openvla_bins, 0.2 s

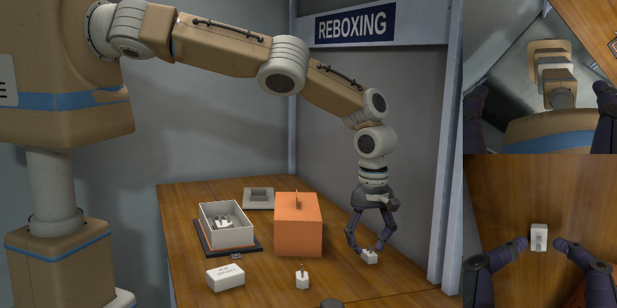R 301 203 936, 2 97 24, -98 6 -19, 30, tips 0 -23 146, 0 24 146. L -400 -254 1238, 2 97 23, 88 9 -47, 126, tips 0 75 146, 0 -74 147. Base. Camera 459, -2 -97 -24

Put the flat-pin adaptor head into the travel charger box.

128 132 129 128 128 128 46 128 130 128 128 126 128 128 128 128 128 128 128 255 128 128 128 128 128 128 128 128 128
